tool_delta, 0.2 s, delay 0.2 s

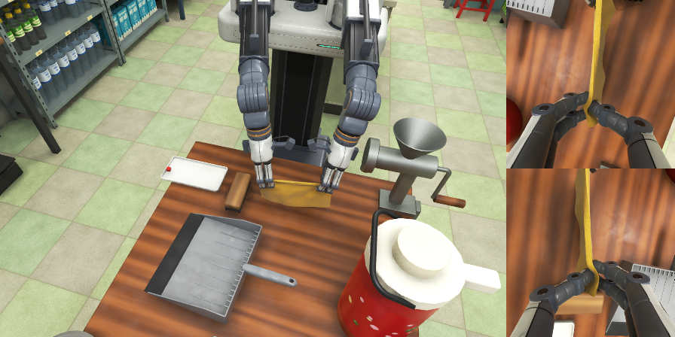R 44 678 571, 16 97 -19, -9 -18 -98, 0, tips 0 -4 142, 12 7 145, -12 8 145. L 191 677 556, -21 96 -17, 9 19 98, 0, tips 0 5 142, 12 -7 145, -12 -6 145. Camera 1526, 1 74 67, 100 -1 0

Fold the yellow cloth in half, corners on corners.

R499523498494500499500t500521486i500479489m500480489 L499477498506500501500t500479486i500521489m500519490
